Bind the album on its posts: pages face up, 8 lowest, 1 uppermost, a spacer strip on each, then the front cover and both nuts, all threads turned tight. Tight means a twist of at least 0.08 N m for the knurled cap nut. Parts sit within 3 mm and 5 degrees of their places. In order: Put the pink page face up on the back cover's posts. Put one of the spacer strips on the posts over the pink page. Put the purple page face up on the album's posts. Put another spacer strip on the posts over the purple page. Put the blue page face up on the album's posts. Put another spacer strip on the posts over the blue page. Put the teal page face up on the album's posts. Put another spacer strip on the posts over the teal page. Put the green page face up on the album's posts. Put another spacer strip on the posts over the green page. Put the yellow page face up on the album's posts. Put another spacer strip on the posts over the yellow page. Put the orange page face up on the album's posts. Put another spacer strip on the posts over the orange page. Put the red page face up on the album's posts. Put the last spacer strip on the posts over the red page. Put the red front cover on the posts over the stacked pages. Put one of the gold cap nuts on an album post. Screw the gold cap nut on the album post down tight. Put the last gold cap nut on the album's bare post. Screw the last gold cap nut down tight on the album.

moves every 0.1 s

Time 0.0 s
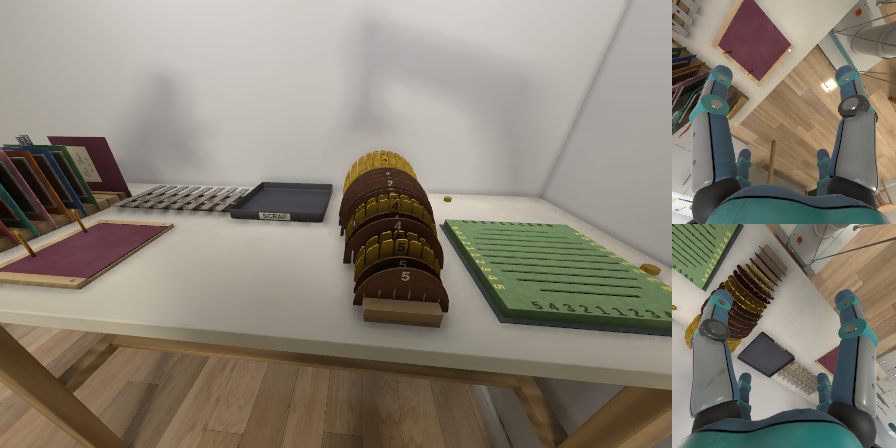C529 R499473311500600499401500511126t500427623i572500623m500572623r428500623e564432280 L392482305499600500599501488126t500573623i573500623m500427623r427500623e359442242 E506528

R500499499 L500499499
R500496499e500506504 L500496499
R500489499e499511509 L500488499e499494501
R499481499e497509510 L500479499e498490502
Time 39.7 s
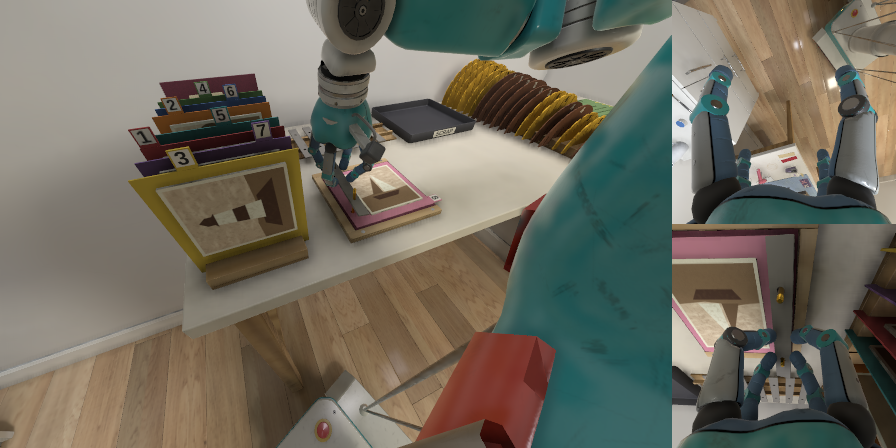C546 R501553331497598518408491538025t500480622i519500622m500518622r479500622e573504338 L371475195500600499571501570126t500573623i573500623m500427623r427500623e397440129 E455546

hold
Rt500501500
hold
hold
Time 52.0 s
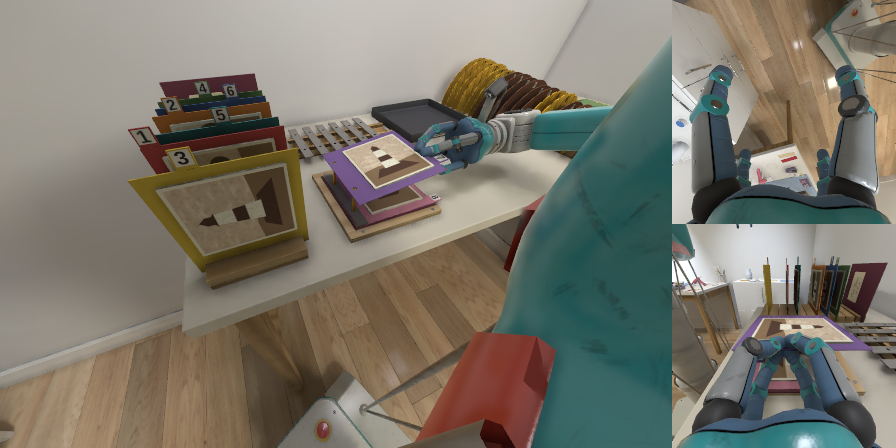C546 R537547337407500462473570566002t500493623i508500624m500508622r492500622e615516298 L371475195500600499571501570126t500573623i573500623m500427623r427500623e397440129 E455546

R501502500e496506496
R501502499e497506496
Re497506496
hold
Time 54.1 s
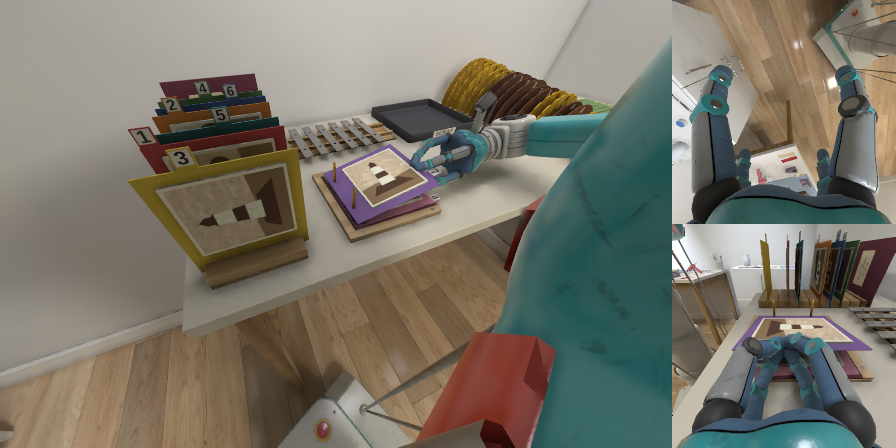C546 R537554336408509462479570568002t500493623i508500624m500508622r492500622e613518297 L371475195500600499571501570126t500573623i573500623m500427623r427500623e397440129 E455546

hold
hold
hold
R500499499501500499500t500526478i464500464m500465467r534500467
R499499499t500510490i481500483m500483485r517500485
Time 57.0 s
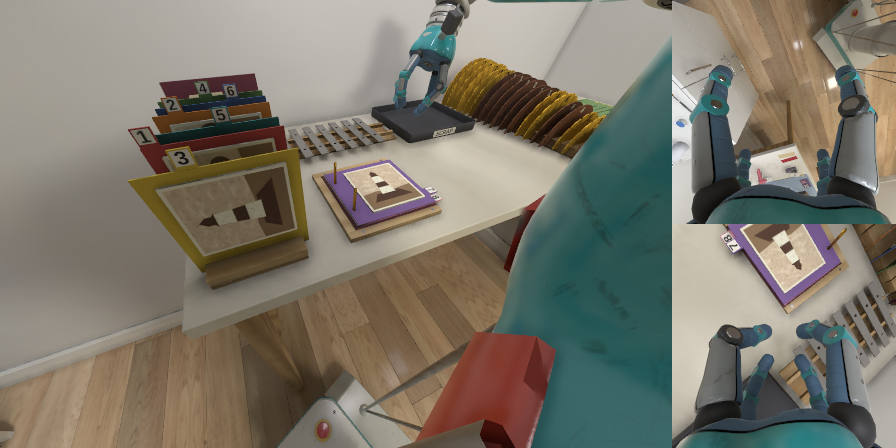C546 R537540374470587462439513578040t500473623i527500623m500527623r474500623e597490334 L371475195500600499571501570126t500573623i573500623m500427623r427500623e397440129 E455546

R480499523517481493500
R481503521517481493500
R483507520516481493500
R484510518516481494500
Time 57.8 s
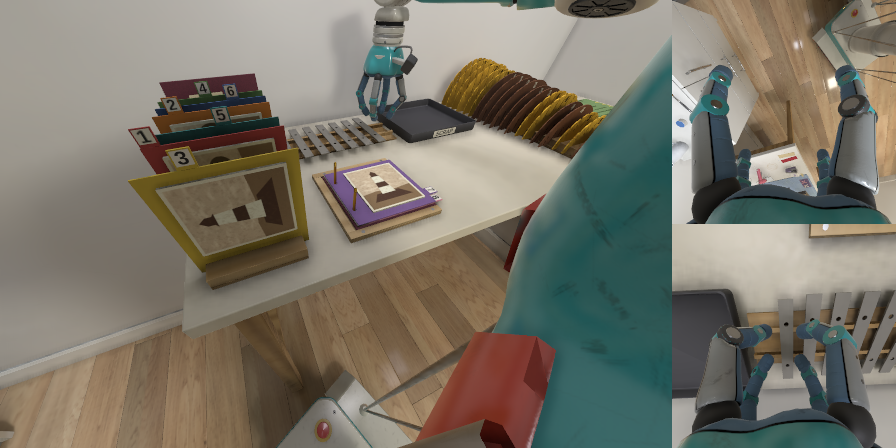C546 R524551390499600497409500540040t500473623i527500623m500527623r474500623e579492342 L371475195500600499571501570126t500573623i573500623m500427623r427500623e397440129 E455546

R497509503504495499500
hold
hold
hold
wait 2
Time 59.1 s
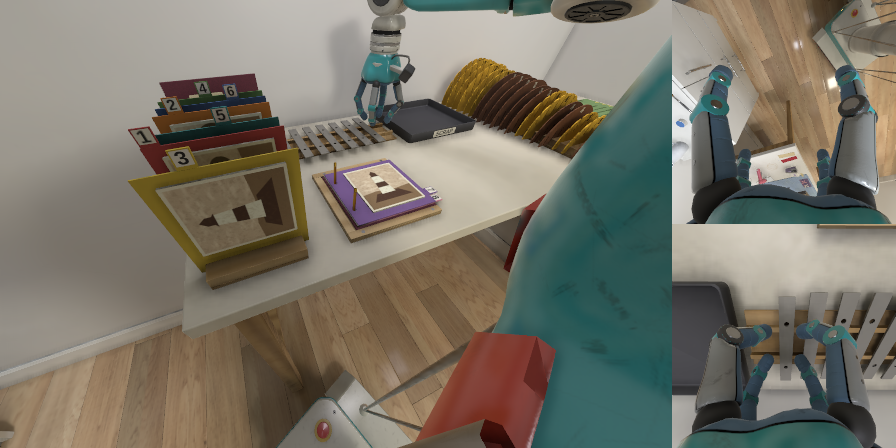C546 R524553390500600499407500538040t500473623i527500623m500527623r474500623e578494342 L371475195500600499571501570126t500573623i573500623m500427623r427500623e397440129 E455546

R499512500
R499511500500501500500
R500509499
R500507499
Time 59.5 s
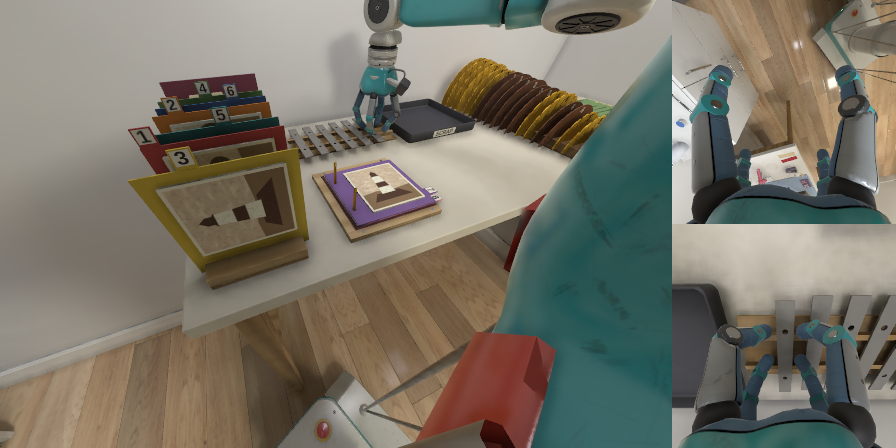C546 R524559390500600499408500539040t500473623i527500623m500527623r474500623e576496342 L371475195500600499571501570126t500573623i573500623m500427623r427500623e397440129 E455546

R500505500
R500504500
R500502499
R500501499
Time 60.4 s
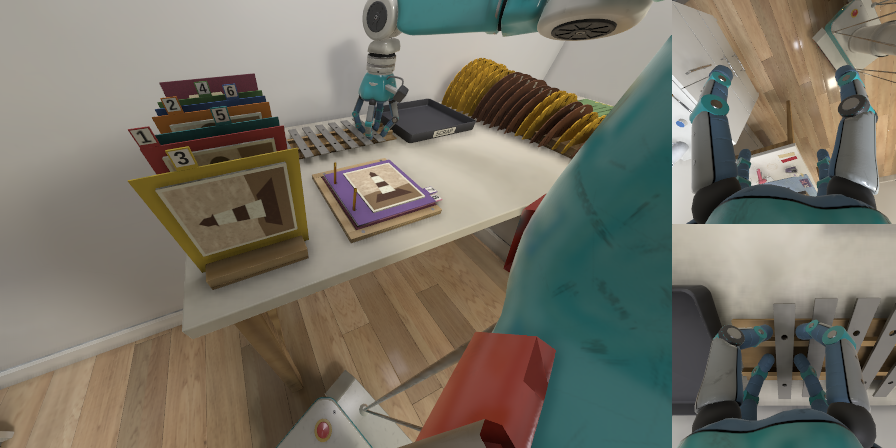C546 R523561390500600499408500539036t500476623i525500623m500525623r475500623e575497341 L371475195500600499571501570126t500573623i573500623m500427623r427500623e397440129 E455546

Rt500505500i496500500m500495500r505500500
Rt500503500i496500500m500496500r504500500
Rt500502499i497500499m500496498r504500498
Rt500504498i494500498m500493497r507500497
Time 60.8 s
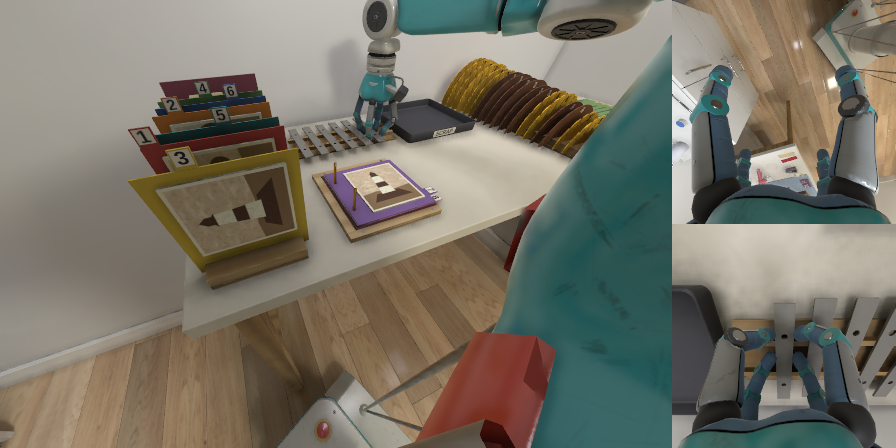C546 R523561390500600499408500539030t500479623i523500623m500522623r479500623e575497341 L371475195500600499571501570126t500573623i573500623m500427623r427500623e397440129 E455546

Rr506500497
hold
hold
R500490499
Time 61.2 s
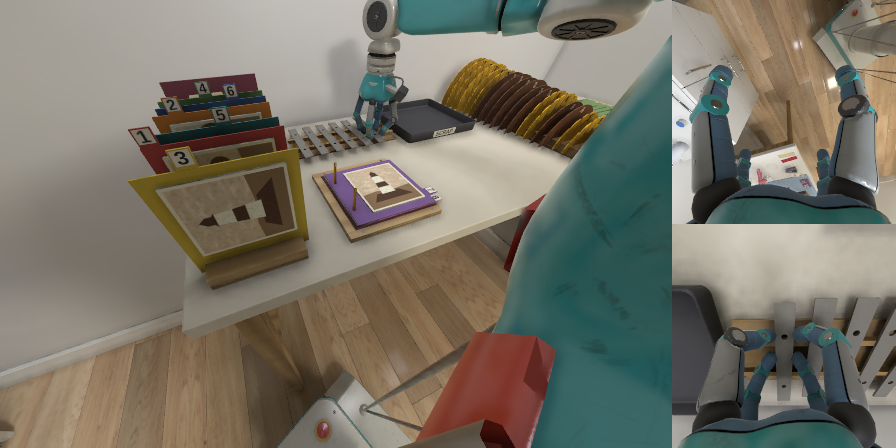C546 R523561390500600499408500539029t500479622i522500623m500521623r479500622e575497341 L371475195500600499571501570126t500573623i573500623m500427623r427500623e397440129 E455546

R499479496
R495469485499500500500
R491463472
R487462461
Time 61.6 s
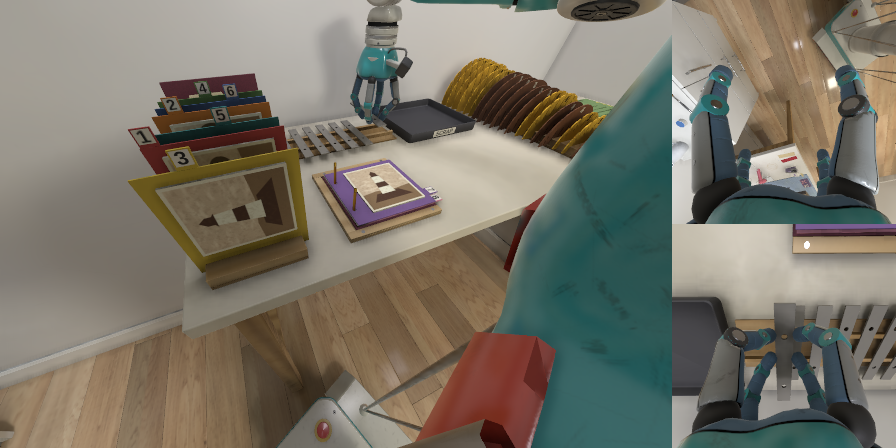C546 R521549384500600498408500539029t500479622i522500623m500521623r479500622e579493342 L371475195500600499571501570126t500573623i573500623m500427623r427500623e397440129 E455546

R485464455499500499500e510487501
R485470450
R485477446
R485485443500500500500
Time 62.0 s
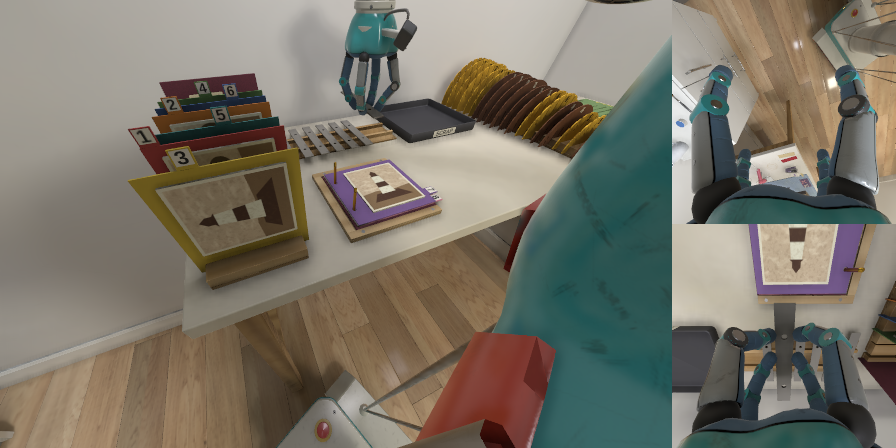C546 R514536359501600498408502539029t500479622i522500623m500521623r479500622e583489342 L371475195500600499571501570126t500573623i573500623m500427623r427500623e397440129 E455546

R486491441501500500500
R487500441e492508500
R488509442500500500500e489505502
R491517447e487513499
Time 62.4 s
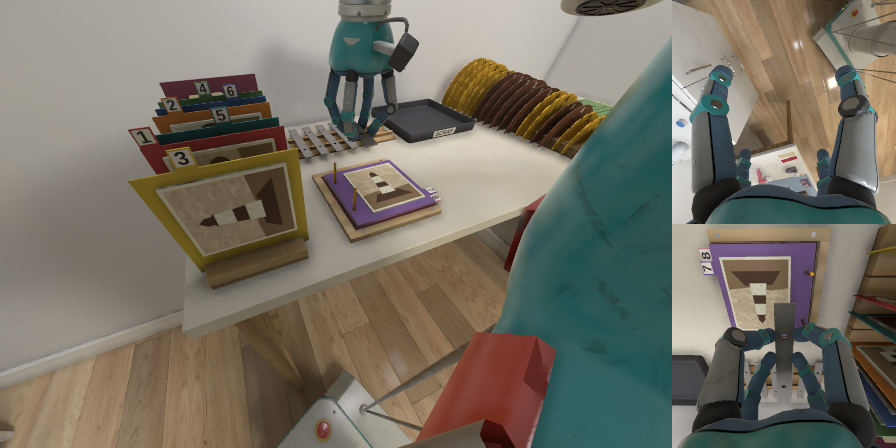C546 R509537337502600500408501539029t500479622i522500623m500521623r479500622e580492342 L371475195500600499571501570126t500573623i573500623m500427623r427500623e397440129 E455546

R493521453500499500500
R496520465
R498516478
R499509489500500500500
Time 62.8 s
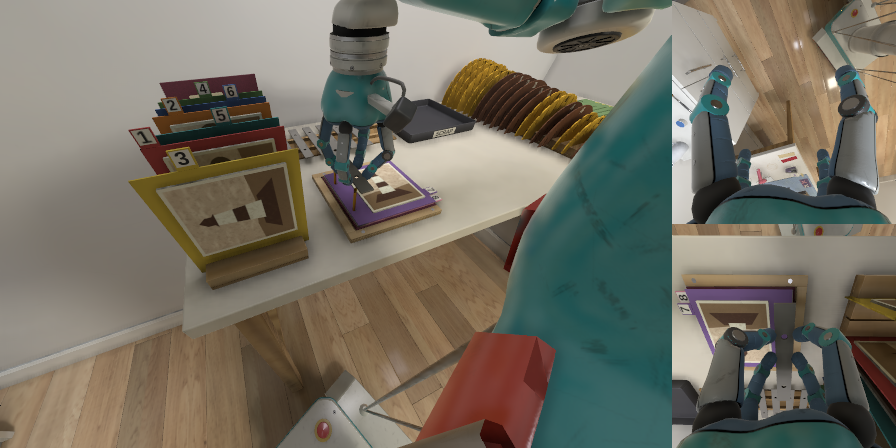C546 R506546321502600500407501538029t500479622i522500623m500521623r479500622e575500340 L371475195500600499571501570126t500573623i573500623m500427623r427500623e397440129 E455546

hold
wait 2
Rt500502499i495500498r504500499
hold
R500499501
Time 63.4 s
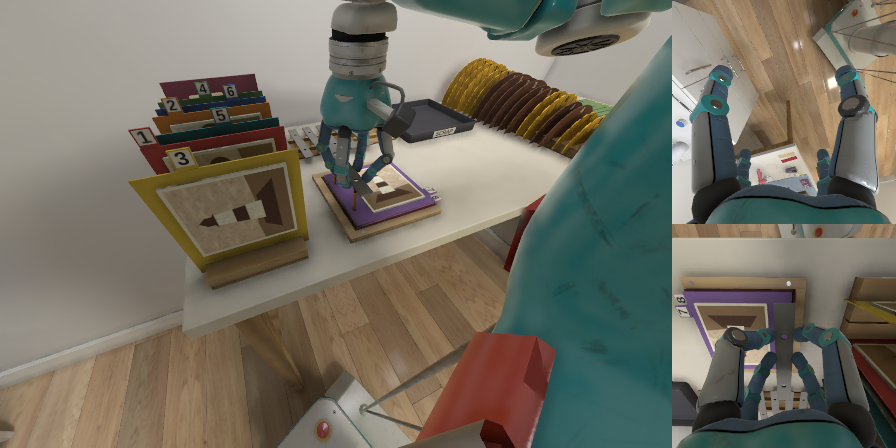C546 R506546321502600501407501538029t500479622i522500623m500521623r479500623e575501340 L371475195500600499571501570126t500573623i573500623m500427623r427500623e397440129 E455546

hold
hold
hold
R500500500
R500501500
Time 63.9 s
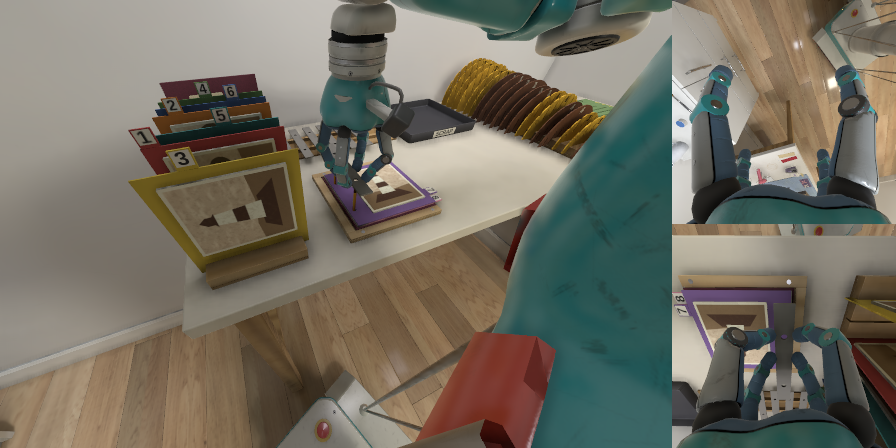C546 R506547321502600501407501538029t500479622i522500622m500521623r479500623e575501340 L371475195500600499571501570126t500573623i573500623m500427623r427500623e397440129 E455546

R501503499500500499500
R501503499500499499500
R500503499
R500503499500500499500
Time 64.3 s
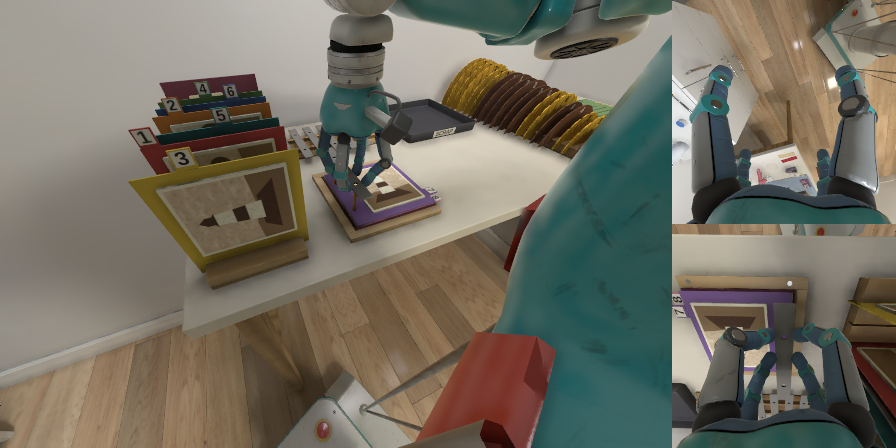C546 R506548321503600501407502537029t500479622i522500622m500521623r479500623e574502339 L371475195500600499571501570126t500573623i573500623m500427623r427500623e397440129 E455546

R501502500500500499500
R501502500
R501502500
R500502500
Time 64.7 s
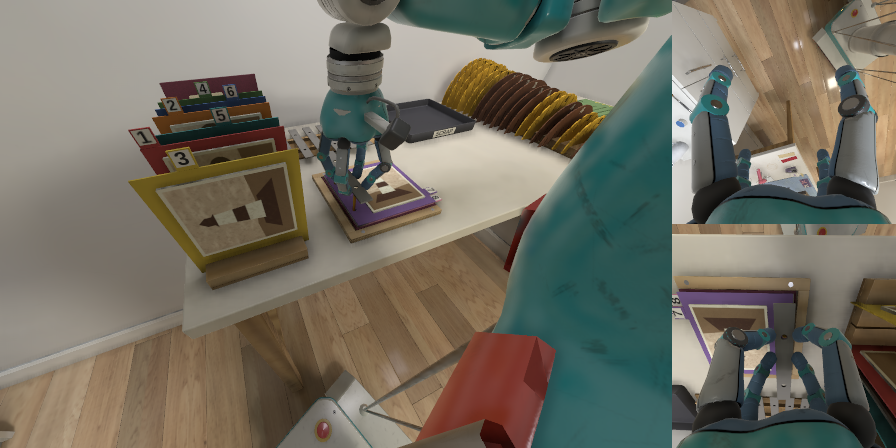C546 R506550321504600501407503537029t500479622i522500622m500521623r479500623e574502339 L371475195500600499571501570126t500573623i573500623m500427623r427500623e397440129 E455546

R500502500
R500502499
R501502499
R501501500i496499498m499496498r505499498
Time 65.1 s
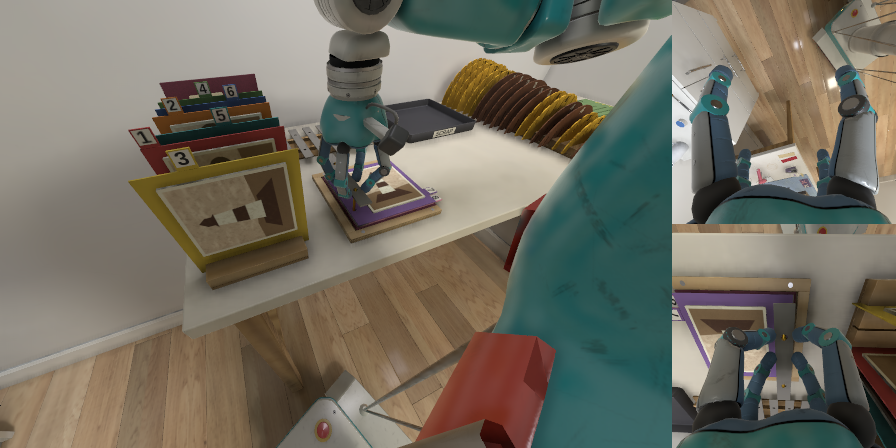C546 R506551321504600501407503537029t500479622i522500622m500521623r479500623e574503339 L371475195500600499571501570126t500573623i573500623m500427623r427500623e397440129 E455546

R501500500
R501500499
R500500499
hold
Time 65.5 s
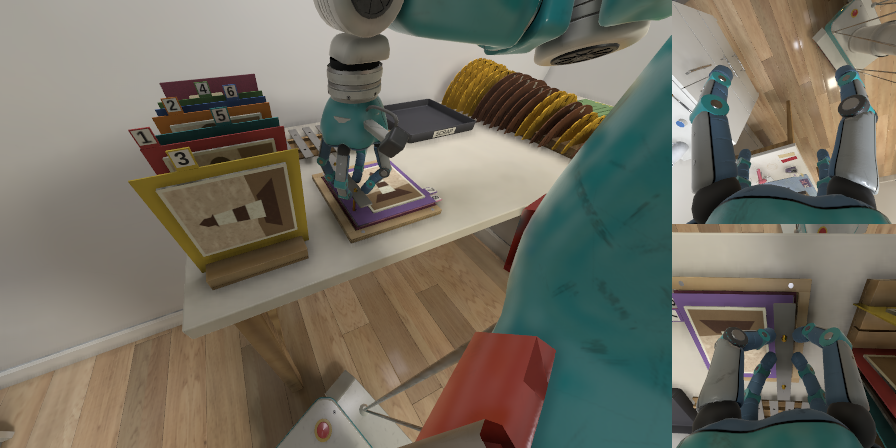C546 R506552321504600501407503537029t500479622i522500622m500521622r479500623e574503339 L371475195500600499571501570126t500573623i573500623m500427623r427500623e397440129 E455546

R499499499
R499499500
hold
R501500500
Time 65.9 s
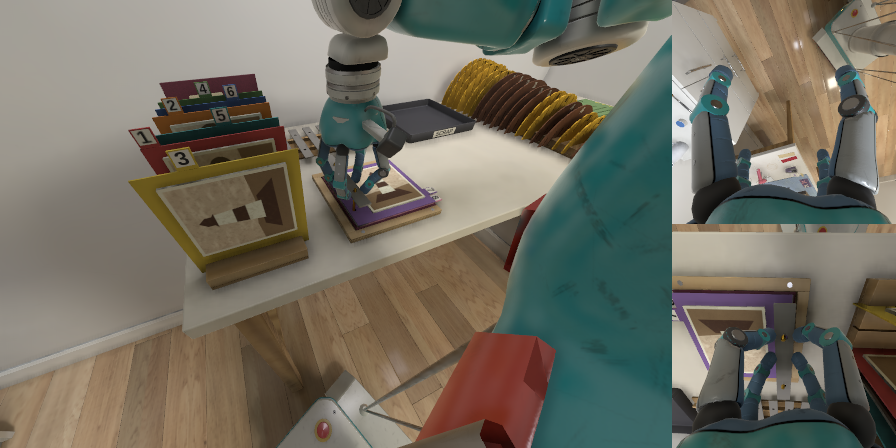C546 R506552321504600501407503537029t500479622i522500622m500521622r479500623e574503339 L371475195500600499571501570126t500573623i573500623m500427623r427500623e397440129 E455546

hold
R501501500
hold
hold
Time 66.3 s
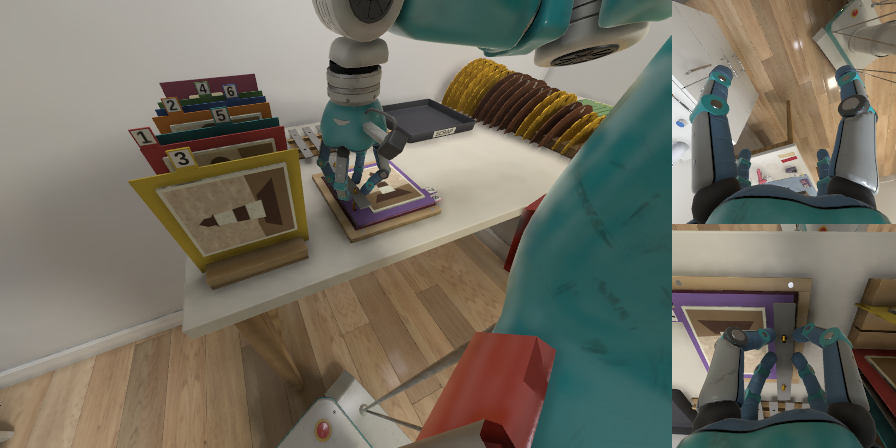C546 R506553321504600501407503537029t500479622i522500622m500521622r479500623e574504339 L371475195500600499571501570126t500573623i573500623m500427623r427500623e397440129 E455546

R500499499
Rt500503499i496499499m499496499r505499498
hold
R501500500
R501502500
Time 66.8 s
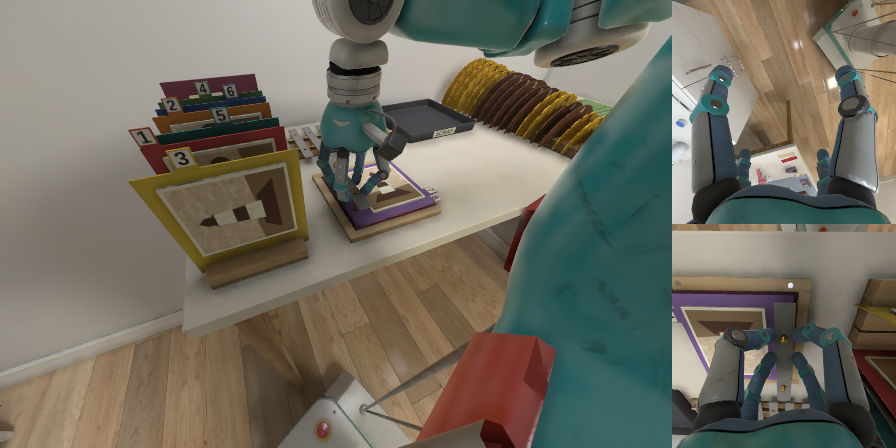C546 R506553321504600501407503537029t500479622i522500622m500522623r479500622e574504338 L371475195500600499571501570126t500573623i573500623m500427623r427500623e397440129 E455546

R500504499
R500504499
R500504500
R500505500
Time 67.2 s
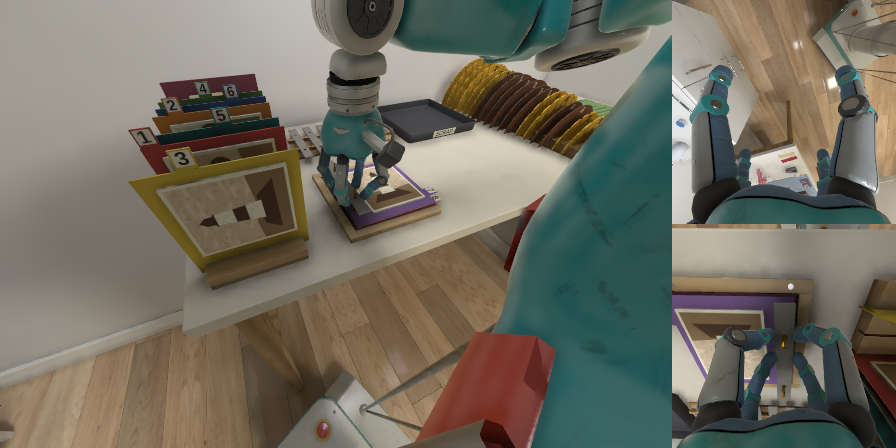C546 R506555321504600501407503537029t500480622i522500622m500522623r479500622e575505338 L371475195500600499571501570126t500573623i573500623m500427623r427500623e397440129 E455546

R500505499499500500500
R500504499
R501504500
R501504500
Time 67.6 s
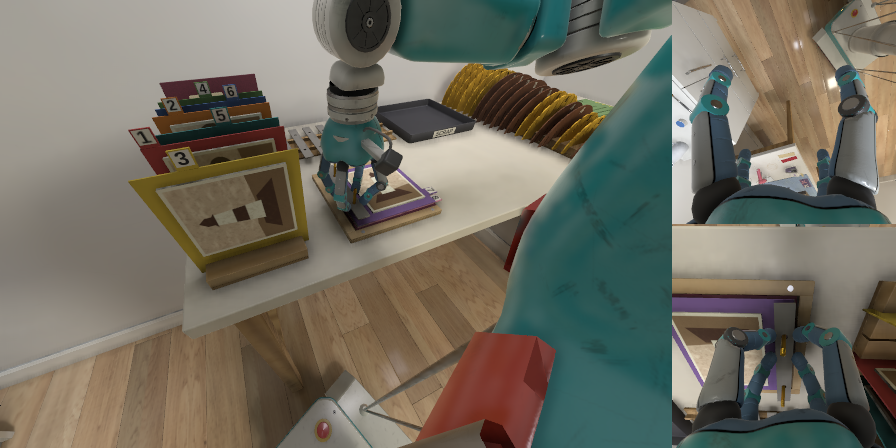C546 R506558321504600500407504537029t500480622i522500622m500522623r479500622e575506337 L371475195500600499571501570126t500573623i573500623m500427623r427500623e397440129 E455546

R500504500
R500504500
R501503500
R501501499
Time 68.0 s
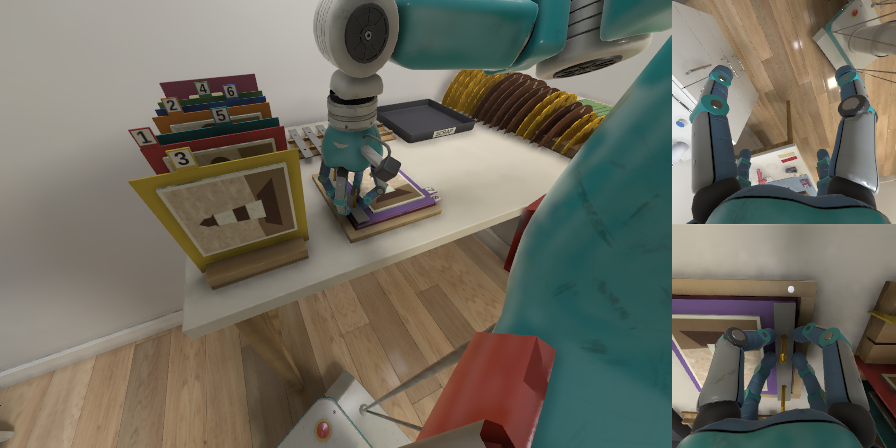C546 R506560321504600500407504537029t500480622i522500622m500522623r479500622e575506337 L371475195500600499571501570126t500573623i573500623m500427623r427500623e397440129 E455546

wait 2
R500498500t500502499i496499499m499497499r504499499
Rt500501500i499500500m500499500r501500500
R500497500t500499500i501500500m500501500r499500500
Rt500498500i502500500m500502500r498500500
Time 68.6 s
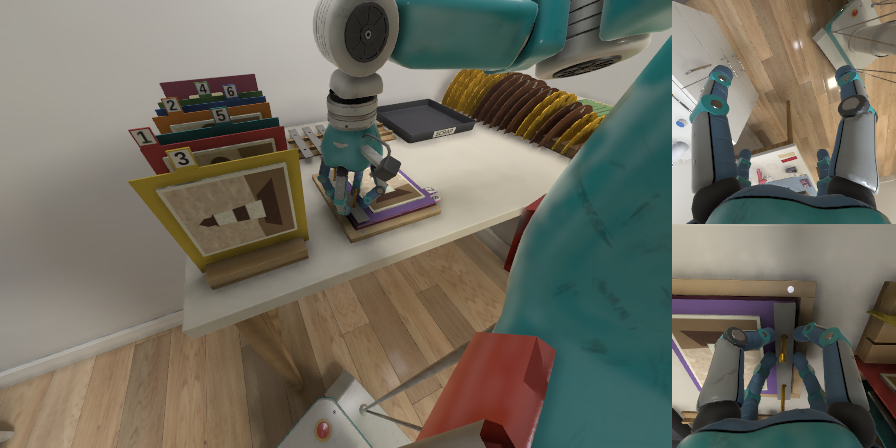C546 R506559321504600500407504537031t500479623i523500623m500523623r478500623e575506337 L371475195500600499571501570126t500573623i573500623m500427623r427500623e397440129 E455546

Rt500496500i503500500m500503500r497500500
Rt500496500i504500500m500504500r496500500
Rt500495500i505500500m500505500r494500500
Rt500496500
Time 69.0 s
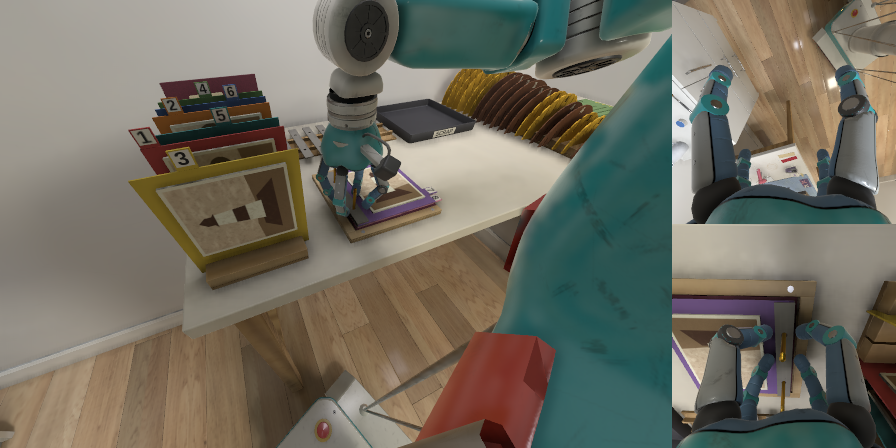C546 R506559321504600500407504537040t500473622i527500623m500527623r474500623e575506337 L371475195500600499571501570126t500573623i573500623m500427623r427500623e397440129 E455546

R501497499t500500501i500500501m500500501r499500500
R501486499m500499500
R500472500t500501500
R496458503i499500500
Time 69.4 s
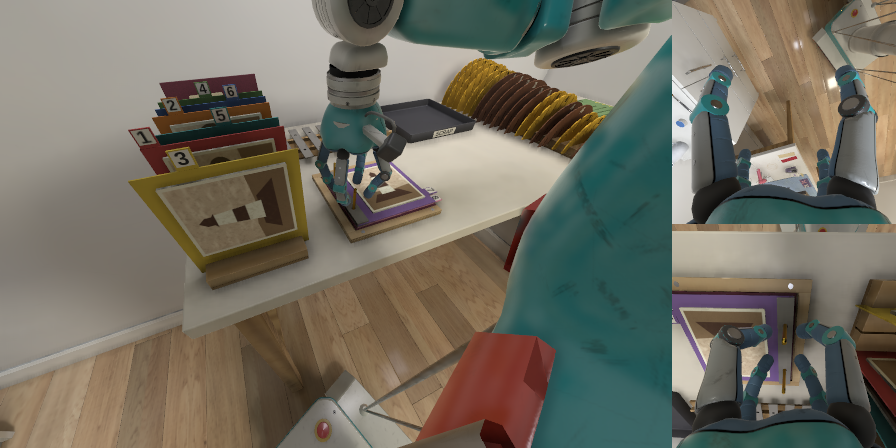C546 R506553321504600500407503537040t500474623i527500624m500527623r473500623e575504338 L371475195500600499571501570126t500573623i573500623m500427623r427500623e397440129 E455546

R490448505500500501500e487469518
R483444509500500502500e481455522
R476445514500500502500e476451520
R469449517500500502500e472458515
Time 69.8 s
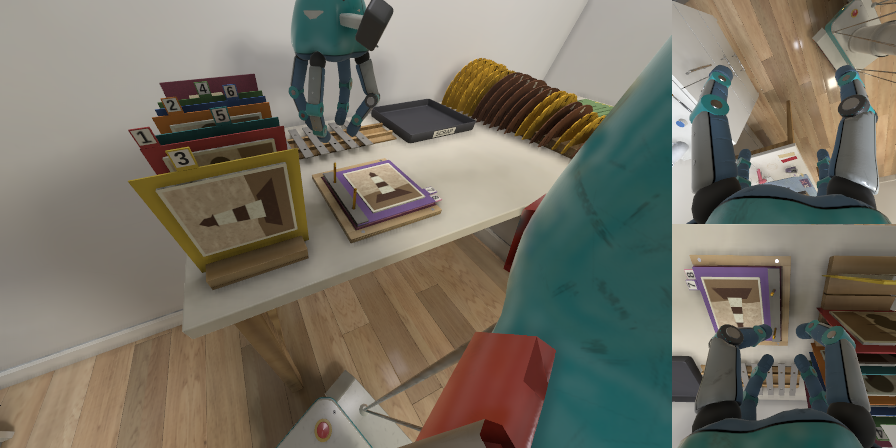C546 R497528326501600500407501537040t500474623i527500623m500527623r473500623e567487347 L371475195500600499571501570126t500573623i573500623m500427623r427500623e397440129 E455546

R463453518501500503500e467465510
R458459519501500503500e463472506
R454466520501501502500e462480503
R452479521
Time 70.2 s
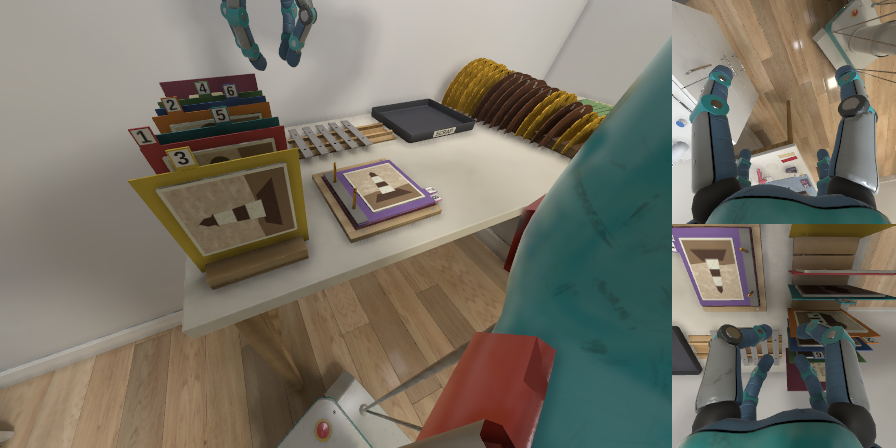C546 R478511335498600501407497538040t500474623i527500623m500527623r473500623e551474350 L371475195500600499571501570126t500573623i573500623m500427623r427500623e397440129 E455546

R453493520501500500500
R465506515502500500500
R480514509
R492511504501500500500
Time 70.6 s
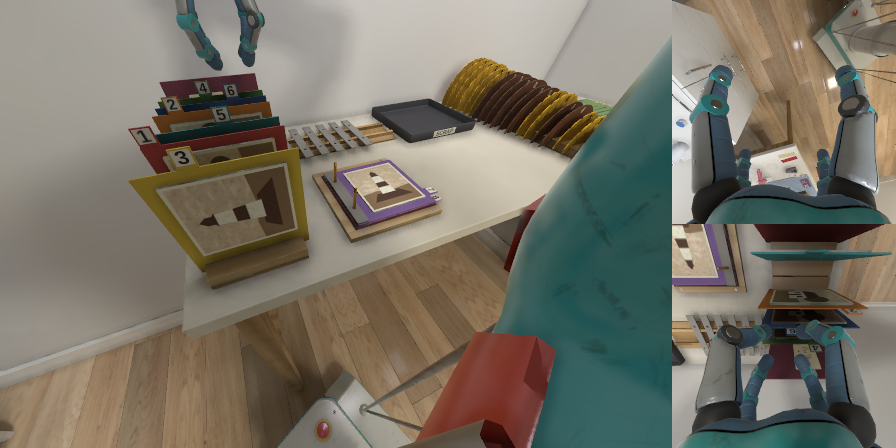C546 R465514340498600502407498538040t500474623i527500623m500527623r473500623e537474348 L371475195500600499571501570126t500573623i573500623m500427623r427500623e397440129 E455546

hold
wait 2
R501499500
hold
R501502500t500504500i494500499m500495500r504500500
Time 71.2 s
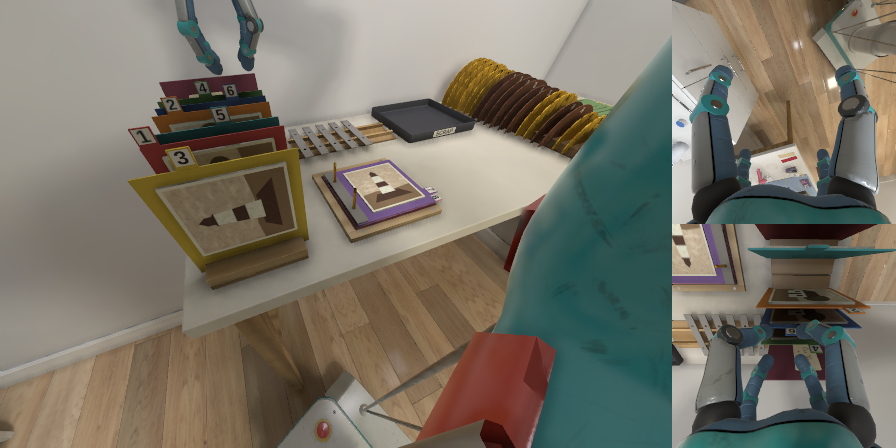C546 R464515341498600502407498537040t500474623i527500623m500527623r473500623e536475347 L371475195500600499571501570126t500573623i573500623m500427623r427500623e397440129 E455546

R501509501499501500500
R501515501t500504500i495500500r504500500
R501518501t500504500i496500500m500495500r504500500
R501518500t500504500i496500500m500495500r504500500
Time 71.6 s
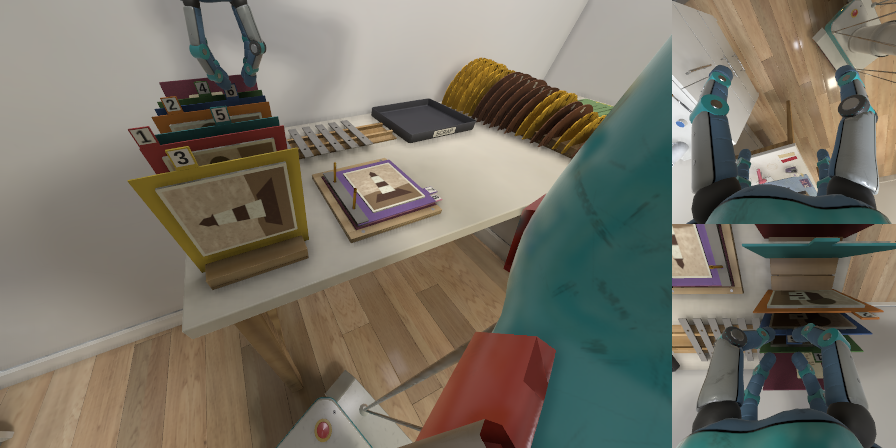C546 R465521341498600501408498538030t500478623i521500623m500522623r478500623e537478347 L371475195500600499571501570126t500573623i573500623m500427623r427500623e397440129 E455546

R501515500t500504500i495500500m500495500r504500500
R501512500t500504500i495500500m500495500r504500500
R501508499t500504500i495500500m500495500r504500500
R501503499t500504500i495500500m500495500r504500500
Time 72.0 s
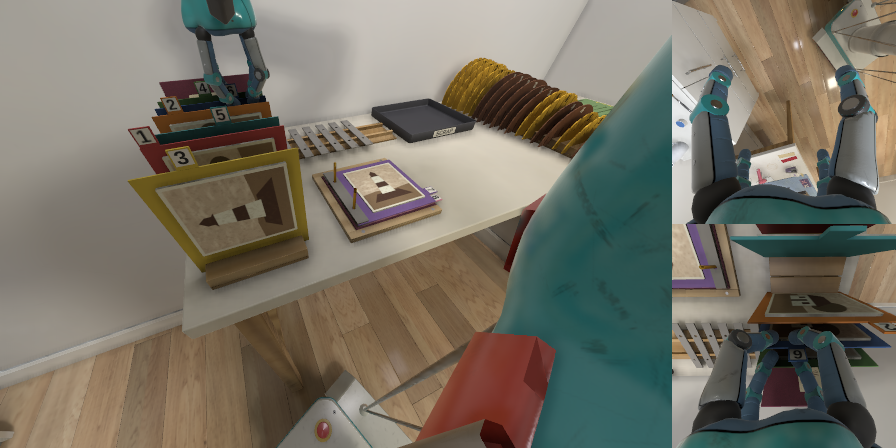C546 R465527342499600501408498538021t500483623i516500623m500517623r482500623e538481347 L371475195500600499571501570126t500573623i573500623m500427623r427500623e397440129 E455546

Rt500504500i495500500m500495500r505500500
Rt500504500i495500500m500495500r505500500
R500499500t500504500i495500500m500494500r505500500
Rt500504500i495500500m500494500r505500500
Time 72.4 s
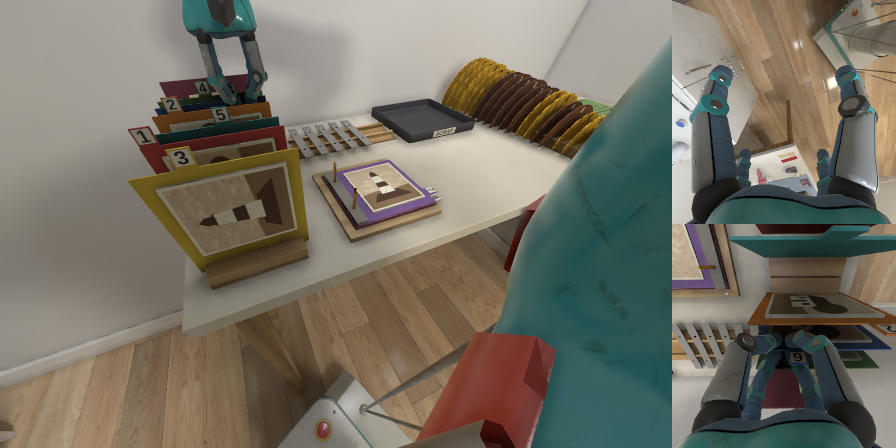C546 R465528342498600502408498538009t500488623i510500623m500511624r487500623e538481347 L371475195500600499571501570126t500573623i573500623m500427623r427500623e397440129 E455546

Rt500504501m500494500r505500500
Rt500504500i500500499m500499499r505500500
Rt500505500r501500500
Rt500506496i487500493m500487493r510500494
Rt500517488i471500480m500470479r526500481
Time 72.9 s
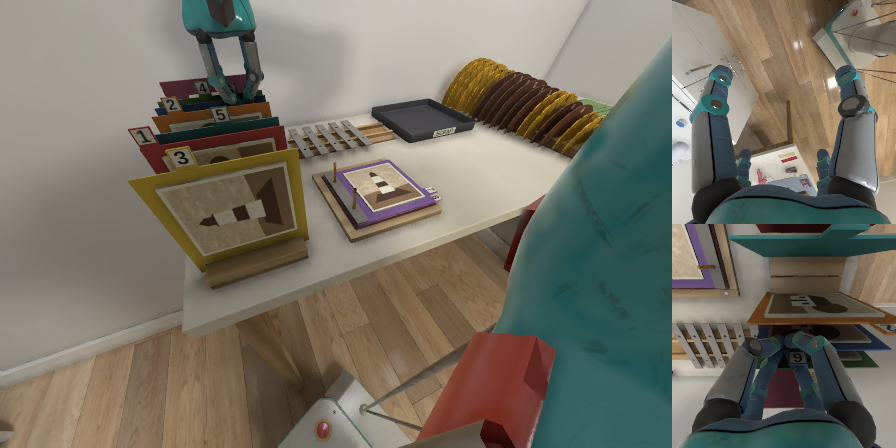C546 R465528342498600502408498538004t500492624i510500623m500509624r491500624e537481347 L371475195500600499571501570126t500573623i573500623m500427623r427500623e397440129 E455546

R501499499t500526477i461500464m500459462r537500464
R501499499t500528475i459500458m500458457r539500460
R501499500500500500500
R500499500
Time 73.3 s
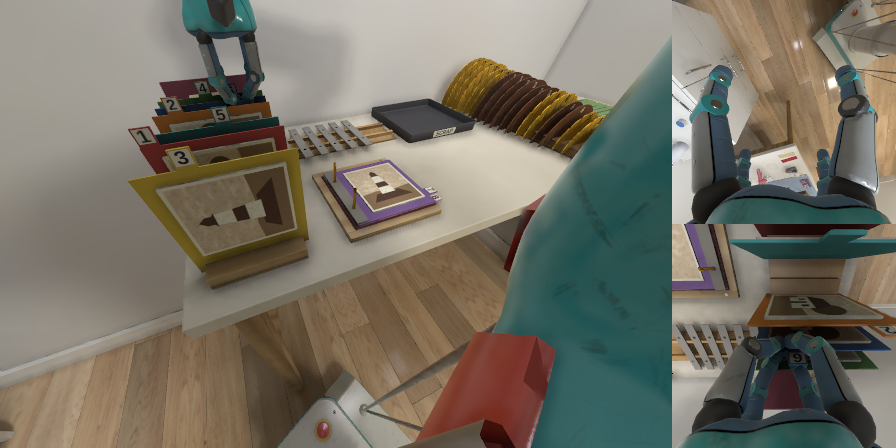C546 R465528341498600501408498538001t500493623i509500623m500507624r492500623e538481347 L371475195500600499571501570126t500573623i573500623m500427623r427500623e397440129 E455546

hold
hold
R501487500
R501473499
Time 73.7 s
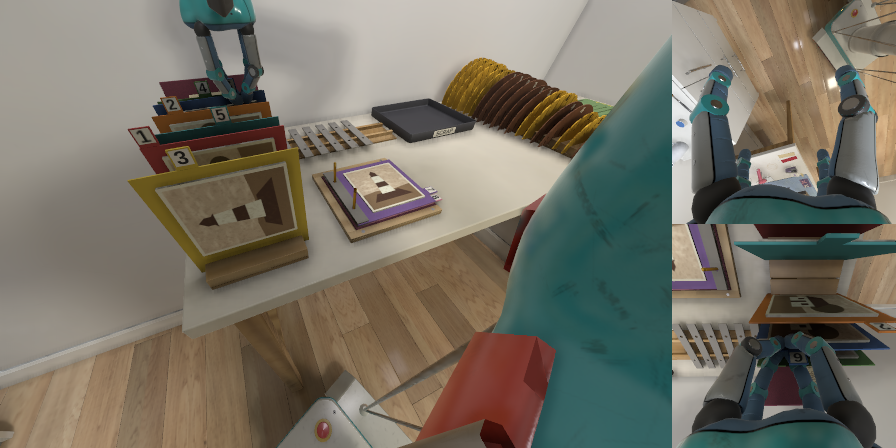C546 R465526341499600500408499538001t500493623i509500624m500507624r492500623e538481347 L371475195500600499571501570126t500573623i573500623m500427623r427500623e397440129 E455546

R505458498501500501500
R510448497501500503500e510471506
R515443497501501504500e518461507
R520442497500501505500e521464505
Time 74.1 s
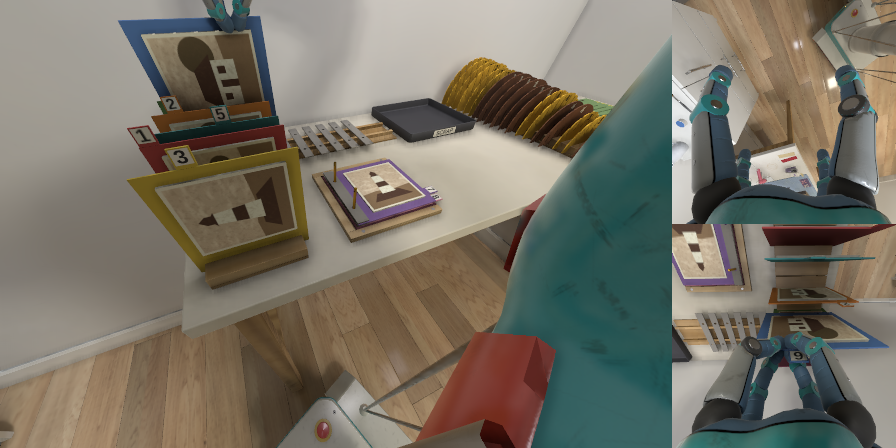C546 R470502340494600502408494539001t500493623i509500624m500507624r492500623e541468349 L371475195500600499571501570126t500573623i573500623m500427623r427500623e397440129 E455546

R524444496496503506500e526474504
R527448496493506508500e528483502
R528460496488510508500e532493501
R527472496483513509500e537500500
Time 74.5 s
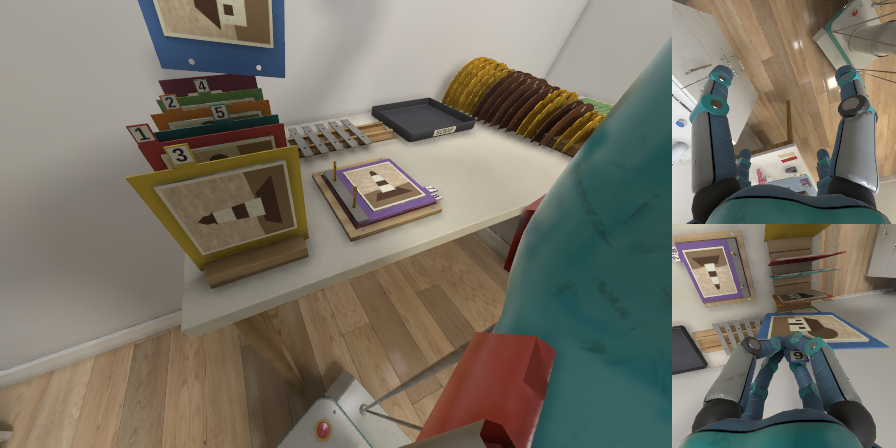C546 R481482338482598490414489550001t500493623i509500624m500507624r492500623e554459350 L371474195500600499571501570126t500573623i573500623m500427623r427500623e397440129 E455546

R526484497480514509500
R524492497480515508500
R522498497480515507500
R520500497480515507500
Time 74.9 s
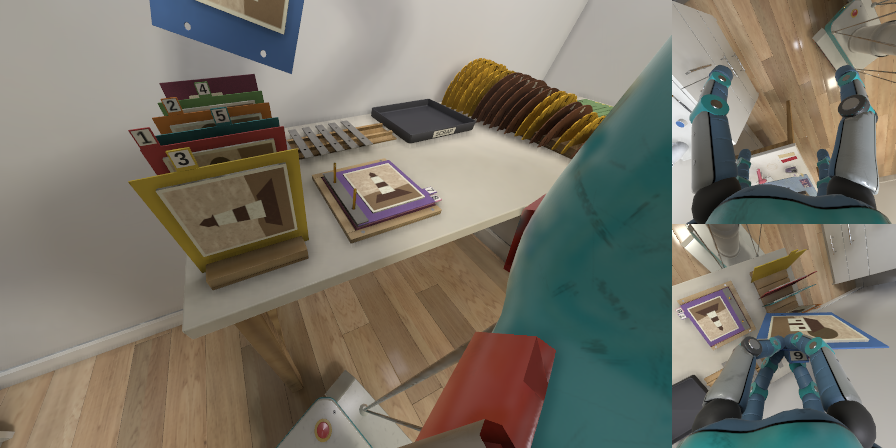C546 R491480337465588467429498570001t500493623i509500624m500507624r492500623e572463348 L371475195500600499571501570126t500573623i573500623m500427623r427500623e397440129 E455546

R520503497480515507500
R520505496480515507500
R520508496480514507500
R520510497481514507500
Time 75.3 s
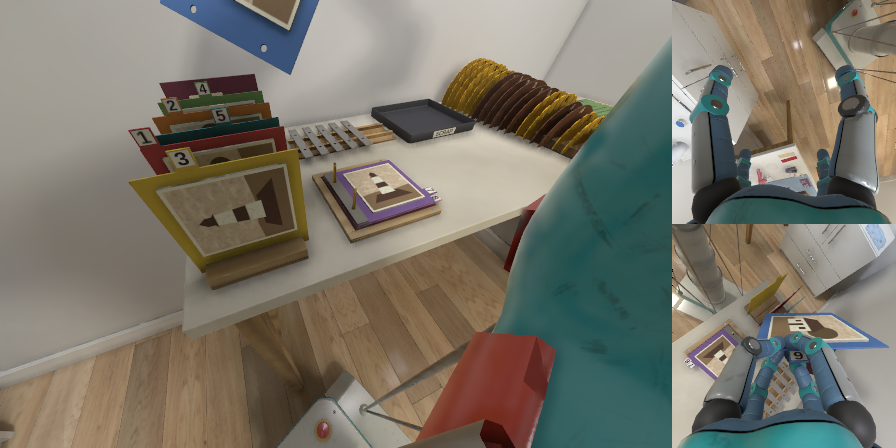C546 R499483335448571453446515583001t500493623i509500624m500507624r492500623e591464341 L371475195500600499571501570126t500573623i573500623m500427623r427500623e397440129 E455546

R520510497483513506500
R519511497484511505500
R517512497485510505500
R516515497487509505500e523503482
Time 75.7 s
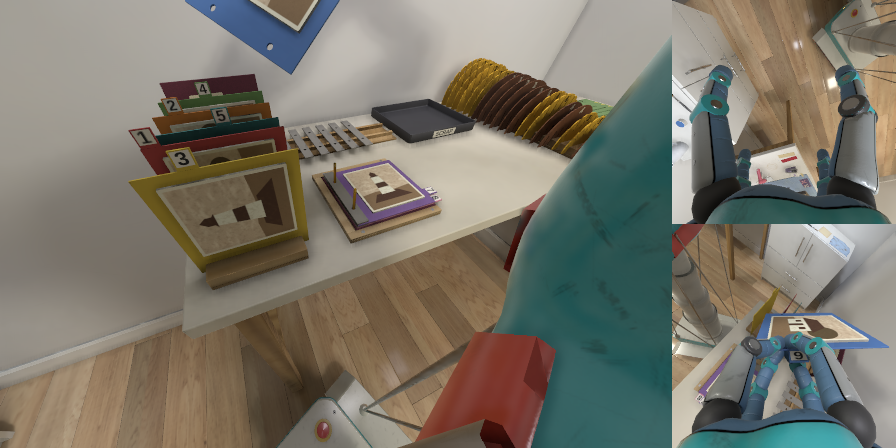C546 R505486334435556448457529585001t500493623i509500624m500507624r492500623e606461332 L371475195500600499571501570126t500573623i573500623m500427623r427500623e397440129 E455546

R517516497487509504500e522519483
R519518497486509504500e523537481
R525527497484511506500e527559471
R531537497482513507500e526572459
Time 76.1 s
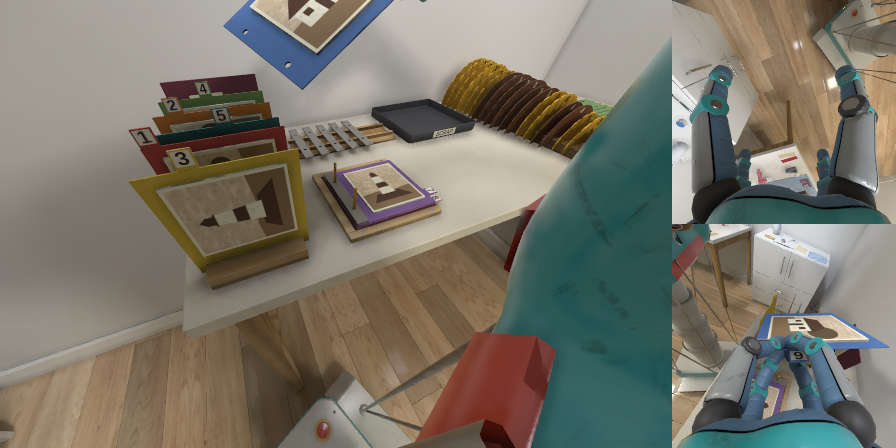C546 R513495333423539449467544583001t500493623i509500624m500507624r492500623e616476322 L371475195500600499571501570126t500573623i573500623m500427623r427500623e397440129 E455546

R534546497483512506500e521563454
R533549497485510505500e515544457
R532551497487508505500e511534461
R531551498489507505500e505529467
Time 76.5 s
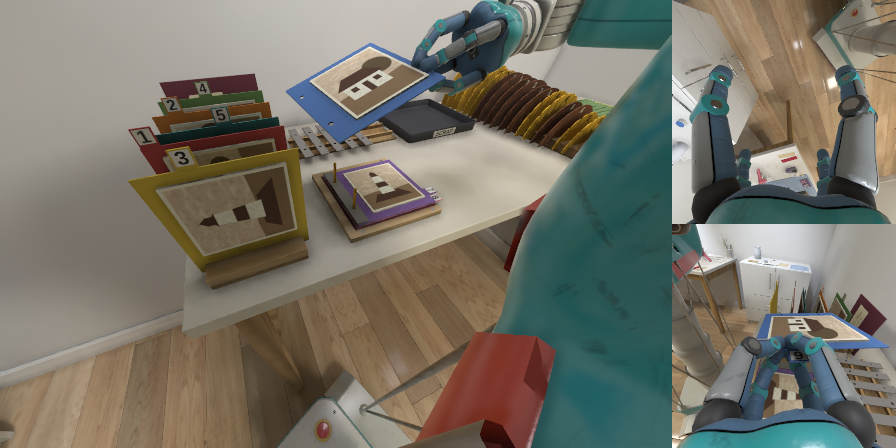C546 R529519332412518456476562575001t500493623i509500624m500507624r492500623e624498303 L371475194500600499571501570126t500573623i573500623m500427623r427500623e397440129 E455546

R528549498490506504500
R524545498491506503500
R517536498494504503500
R510525499496502502500
